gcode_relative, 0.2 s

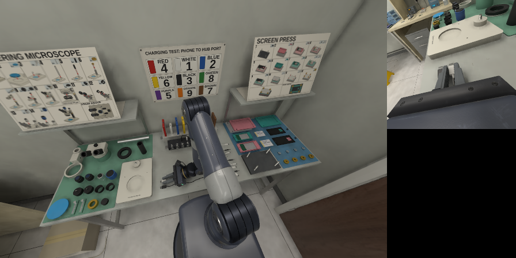R 320 240 18, 2 90 -43, 100 -2 1, 15. Base. Head -12 48. Camera 19 138 762, 65 -14 -74, -21 -98 0

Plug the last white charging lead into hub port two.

G91 G1 X-0.1 Y-11.8 Z24.8 A-6.0 B-0.6 C-0.5 S0.0
